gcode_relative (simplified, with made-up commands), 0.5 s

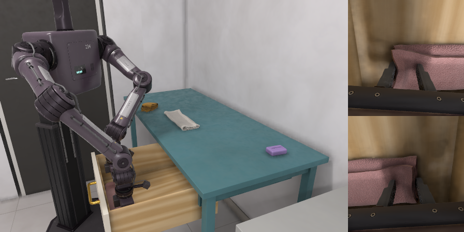R 450 -228 652, -6 6 -100, 70 -71 -8, 40. L 281 -58 652, 6 -6 -100, 70 -71 8, 40. Base. Camera 961 -899 1383, -37 86 -35, 92 39 -3

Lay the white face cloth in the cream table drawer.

T1 G91 G1 X7.3 Y-7.7 Z59.9
T2 G91 G1 X-7.9 Y7.9 Z59.8
